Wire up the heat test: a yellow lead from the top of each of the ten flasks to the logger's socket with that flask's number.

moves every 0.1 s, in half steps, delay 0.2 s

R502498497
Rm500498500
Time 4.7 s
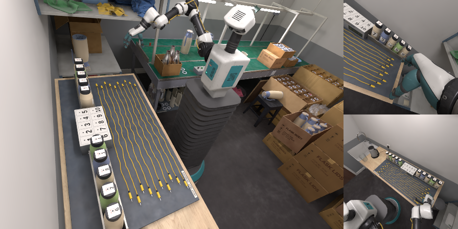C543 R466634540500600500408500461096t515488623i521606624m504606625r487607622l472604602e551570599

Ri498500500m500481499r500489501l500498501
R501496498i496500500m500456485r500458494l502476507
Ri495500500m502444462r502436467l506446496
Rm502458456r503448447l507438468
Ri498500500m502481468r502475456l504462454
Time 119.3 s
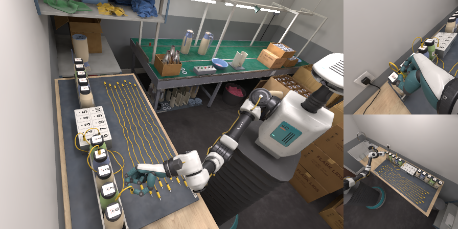C543 R494654308452557434419500559001t517537606i518559607m506546562r490543556l478542551e596667367

R468510465t502513492i502488493
R485506477
R495500490500500500500t502511493i502490494
Rt501507496i499494496
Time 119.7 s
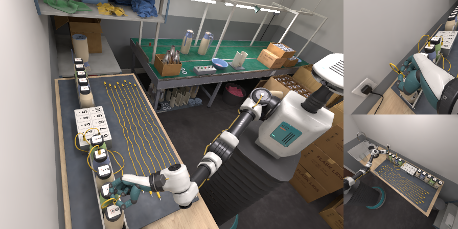C543 R483657299446557438424500565000t517537606i519559607m506546562r490543556l478542551e589654361

Rt501505497i499495497
hold
hold
hold
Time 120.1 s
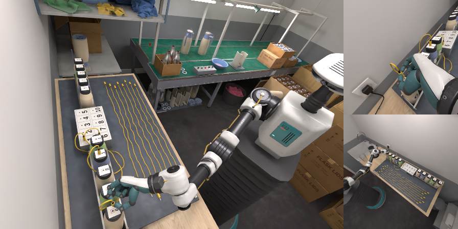C543 R483657299446557438424500565001t517537606i518559607m506546562r490543556l478542551e588652360

hold
R501502496495500507500
R500510494489500511500
R502514494490500509500
R505510498491500507500
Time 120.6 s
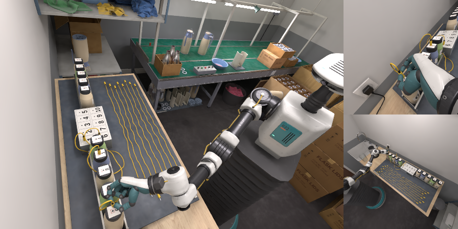C543 R482658298445555437424499565001t517537606i518559607m506546562r490543556l478542551e588652360

R504510500
R504510501
R504508501
R504510501
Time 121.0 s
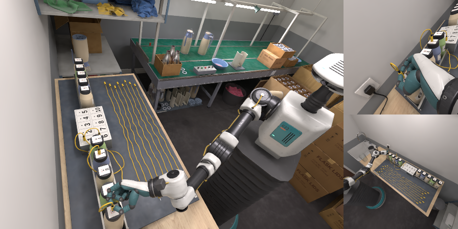C543 R482661297443549434424500565001t517537606i518559607m506546562r490543556l478542551e589656362

hold
hold
hold
hold
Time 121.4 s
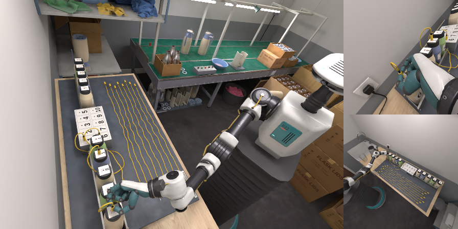C543 R482662298443549434424500565001t517537606i518559607m506546562r490543556l478542551e589656362

hold
hold
R503498499504500501500t501509495i502492496m500499501
R503498499506500502500t501511494i502490495
R504500500505500504500
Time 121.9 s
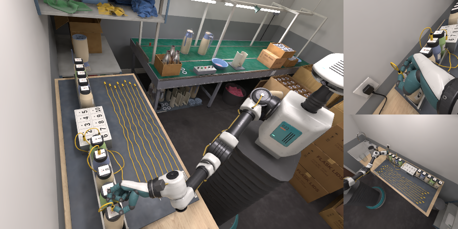C543 R482663298443549434424500565001t517536606i518559607m506546562r490543556l478542551e589656362

R506502500504500508500t501514492i502488493
R506504502498500506500t501516490i502486491
R503504503493500502500t501519488i501484489
R499502504493500495500t503521487i500483488
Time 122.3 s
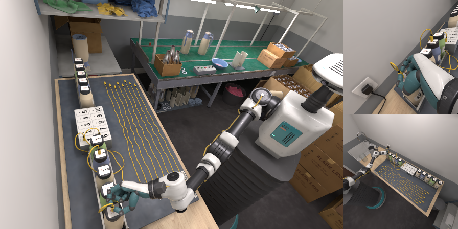C543 R483663297441549436424495565000t518537606i520559607m506545563r490543556l478542551e590657362

R499504502496500492500t504523485i502480486
R500502500501500496500t504524483i503480485
R503502499504500501500t504524482
R502502501506500502500i504481486
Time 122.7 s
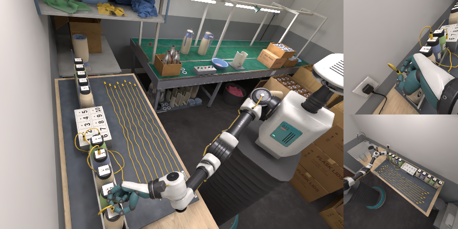C543 R483664297443548434424499565000t517537607i519558607m506545563r490543556l478542551e589657363

R502502501
hold
R502502501500500500500
hold
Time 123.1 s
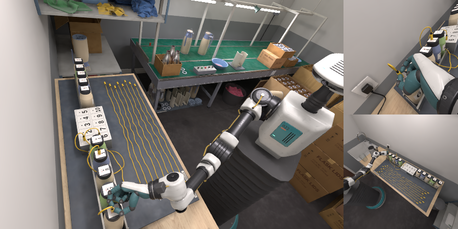C543 R483664297442549435424498565000t517537607i519557607m506545563r490543556l478542551e589657362

hold
R500500504t502514492i502489494
R500498506t500500499i500499500
R500496504t500498500i500502500
Rt500495500i499504500
R501496498503500499500t500492501i499507500m500499503r500499502l500499501
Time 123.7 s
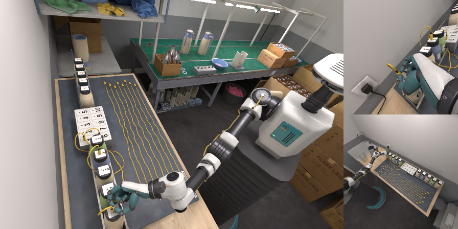C543 R483664298443549435424498565000t517536607i520557607m506545563r490543556l478542551e589657363

R500496496504502495500t500494500i499504501m500500506r500498506l501497503
R500496494503502493500t500498500i499502501m500500506r500499504l500499504
R500498494503502493500i499501501m500500506r500497504l500499503
Rm500499505r500498504l500499505
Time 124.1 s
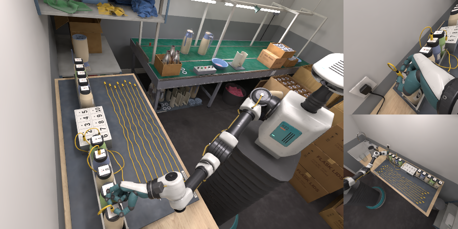C543 R482665298443552436425498566009t517530607i519563607m506544566r490542558l478541552e589655362

Rm500499504
Rm500500502l501500504
Rm500500502r500500502l501500502
hold
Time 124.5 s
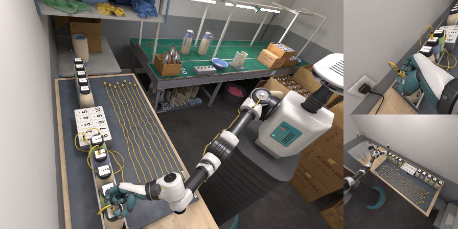C543 R481665297444554437425500566009t517530607i518564608m506543573r490540564l478539558e588653361

Rt500505499i500495500r500501501
Rr500501501
Ri500495500
Rt500502500i501495500
Rt500499500i501495500
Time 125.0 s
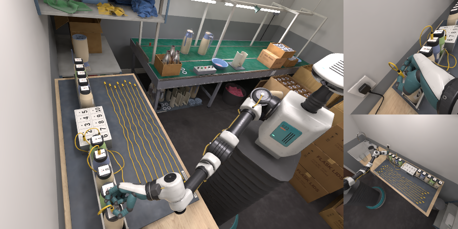C543 R481665297444554437425500566004t517533606i518561608m506543574r490540566l479539560e588653361

Rt500497500i500499499
R502496501t501507495i501492494m500500498r500500498l500500499
Rt502518490i503485489m500500497r500500497l500500497
Rt504524485i505480485m500500497l501500497
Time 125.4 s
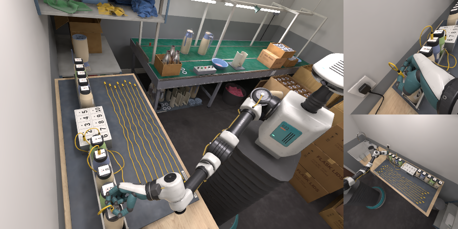C543 R481665297444554437425500566003t517533607i519557609m506543574r490540566l479539560e588653361

Rt503522486i504481486m500500497r500500497
Rt504523486i505479486m500500497r500500497l501501497
Rt503519489i504482489m500500497
Rt502514492i503485491m500500497r500500497
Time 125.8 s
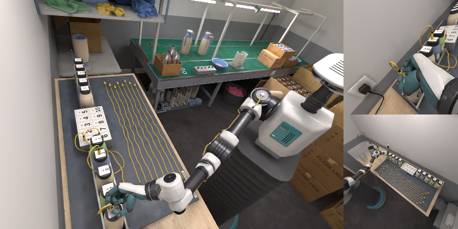C543 R481665297444554437425500566000t518536605i519556607m506543571r490540563l479539557e588652361

Rt501510495i502489494m500500497r500500497l500500498
Ri502490494m500500497l500500498
Rt501510495m500500497r500501497l500500498
hold
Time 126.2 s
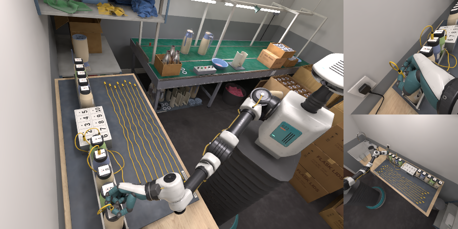C543 R481665297444554437425500566000t518536606i519556608m506543568r490540560l479540554e588652361

R504496501501500503500t502511494i503488493m500501498l500501499
R506498500504500508500t502512493r499501499
R506502500502500511500i503488492
R506506500501500509500t502513493i503487492m500501499r499501499l500501499
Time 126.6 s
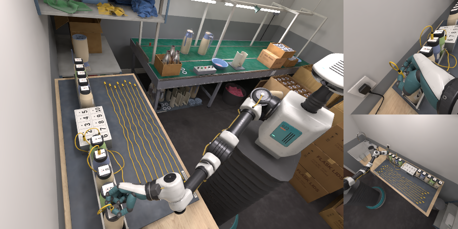C543 R481665297444554437425500566000t518536606i519556608m506543564r490541557l479540552e588653361

R506510500504500506500t502515491i504485490r500502499
R504512500508500501500t502517490i504483489
R504514500508500501500t502519488i505481487
R506516500504500506500t502521487i505479485
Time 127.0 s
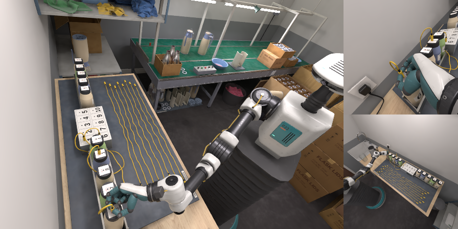C543 R481665297441551438425494566000t518536605i519556608m506545563r490542556l478541551e588654361

R506518500498500506500t502522486i505479484
R506518502491500501500
R504516506489500494500
R503514503492500486500
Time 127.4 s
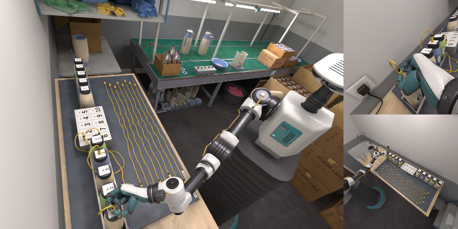C543 R481666297438550439426489566000t519536605i519556608m506545563r490543556l478542551e588654362

R502510501501500485500
R504510500512500492500
R504510500511500500500
R506510500503500503500
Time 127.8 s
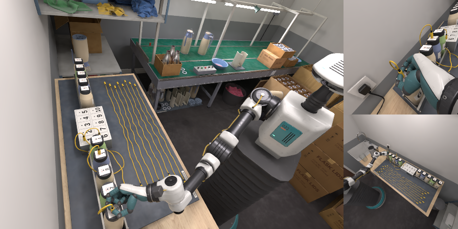C543 R481667297441550437425497567000t519536605i519556608m506545563r490543556l478542551e588654362

R506512500499500504500
hold
hold
hold
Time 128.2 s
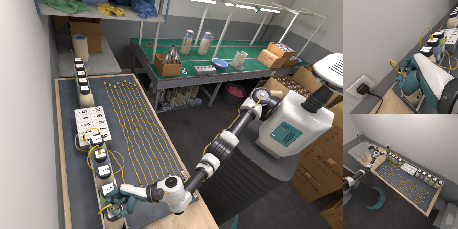C543 R481667297440552439426493566000t519537605i519556608m506545563r490543556l478542551e588654361

R506506502
R506500502
R504496501
R506492500
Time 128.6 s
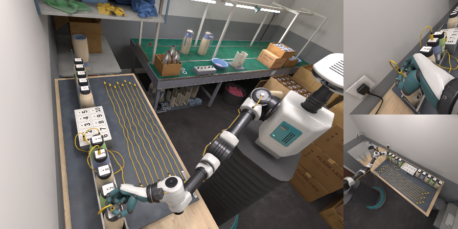C543 R481667297440552439426493566000t519537605i519556608m506545563r490543556l478542551e588654361

R506490500
hold
hold
hold
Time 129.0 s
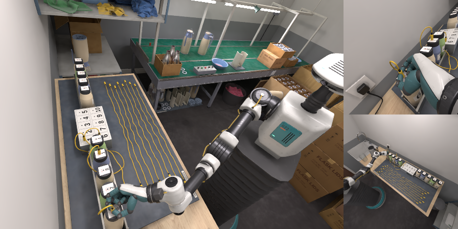C543 R481667297441552439426493566000t518537605i519556608m506545563r490543556l478542551e589654361

R504494501t501516490i504483488
Rt500506497i501493497
R504496501t500499500i500501500
Rt501497500i500503500
R504498501t501495500i500505500
R507496505t500493501i499507499m500499505r500498504l500499503
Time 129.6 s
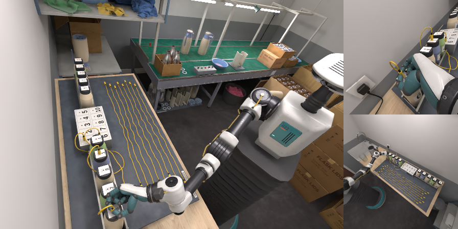C543 R481667297440552439426493566001t518535606i518557608m506545563r490543556l478542551e589654361

R518486515t499495501m500499506r500499503
R530478528500498500500t499499501i499503500m500500506r500498507l501498506
R543486544503492499500m500500506r500499504l500499503
R549500557507484498500m500500505
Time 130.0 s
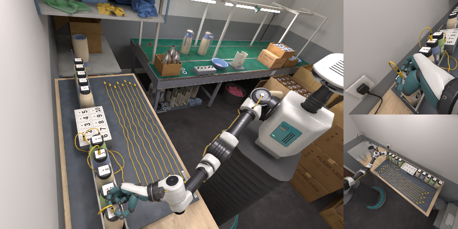C543 R483666298441552439426493566011t518529606i518564608m506544567r490542558l478541553e590657362

R551516564514474497500m500499504r500500502l500500502
R546528564518462496500m500500502r500500502
R545536564521452495500r500500502
R543540561524448494500r500500502l501500502
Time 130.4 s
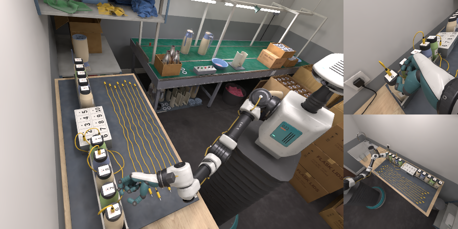C543 R492667309448556435419492557010t517530607i517565608m506544573r490541563l478540556e597671371

R543542561526448495500
R544544559526448495500r500499501
R545544557526448493500r500499501
R543546557524450492500
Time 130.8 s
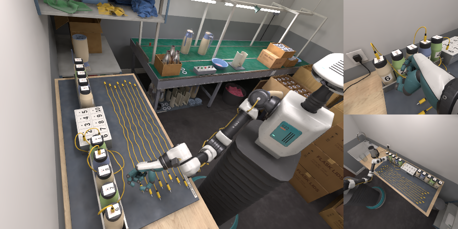C543 R501676322474569432404488525010t517530607i517565608m506544574r490541565l479539559e598682388

R539550555524450494500
R534556551524450494500
R523558541522454493500
R510560525519460494500
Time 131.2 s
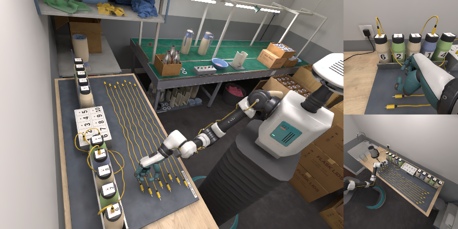C543 R511687334501581441401492487010t517530607i517565608m506544574r490540566l479539559e594685409

R498554510512472496500
R490544498505486498500
R491526495
R497510497502500501500
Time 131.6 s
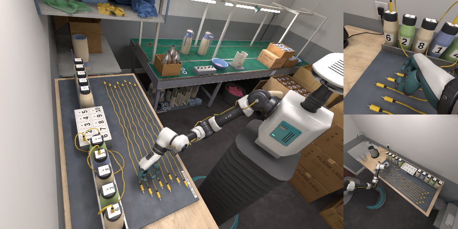C543 R514700341519587455409499459010t517530607i517565608m506544574r490540566l479539559e590682418

hold
hold
hold
R493510495
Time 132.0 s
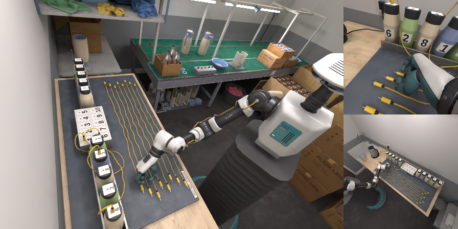C543 R512704340520588456410500457010t517530607i517565608m506544574r490540566l479539559e589682416

R482524491
R479538488
R481544489498498499500
R489540494
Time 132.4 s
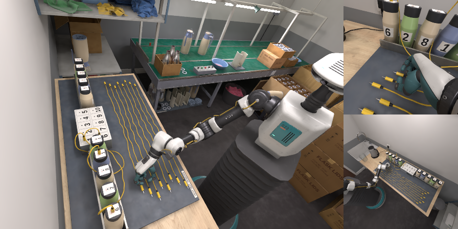C543 R510707340520588456410500457010t517530607i517565608m506544574r490540566l479539559e589682414

R496528499500500500500
R504518501
R506514502
R506516502
